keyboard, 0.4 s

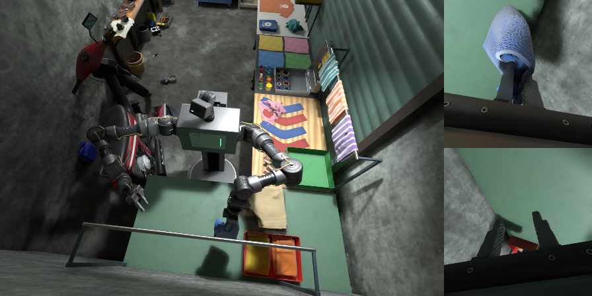R -439 1270 297, 38 78 -49, 8 50 86, 45. L 52 1164 171, -22 86 -46, -3 -48 -88, 14. Base. Camera 2278, 2 88 48, 100 -2 0

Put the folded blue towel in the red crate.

L> d74 r3 s32 k3 e1 l1 x6
